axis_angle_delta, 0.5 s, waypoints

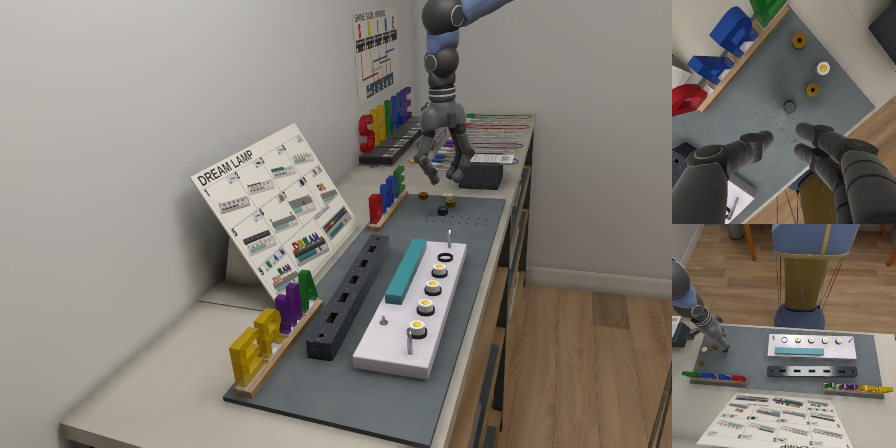R 616 -377 985, -2 0 -100, -76 -65 1, 27, tips 0 -25 177, 15 24 178, -15 24 178. Base. Camera 373 836 1392, 37 -84 -39, -92 -37 -9

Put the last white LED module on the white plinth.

position: 2.0 -12.7 -5.8; rotation: -0.32 -0.37 -0.87 1.6; gripper: 2.6; thumb: 0.0 0.0 0.0; index: 0.0 0.0 0.0; middle: 0.0 0.0 0.0
base: 0.0 0.0 0.0
